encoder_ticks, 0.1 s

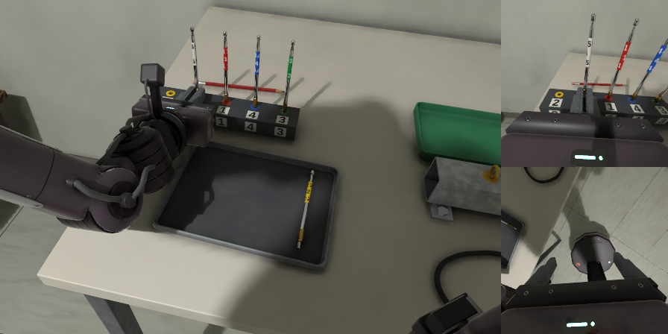R joints 7 -7 -44 97 0 -107 45, 368 70 185, 0 0 -100, 0 -100 0, 110. L joints -6 33 -29 49 54 -15 -111, 395 620 47, 59 77 -23, 80 -60 0, 6. Torso joints 901. Camera 249 114 441, 31 60 -74, 91 -42 3
2124,1973,1543,3157,2048,831,2558,110,1979,2427,1723,2608,2658,1881,786,6,901

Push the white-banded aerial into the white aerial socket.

2126,1971,1542,3155,2048,830,2558,110,1975,2432,1724,2616,2642,1874,787,0,901
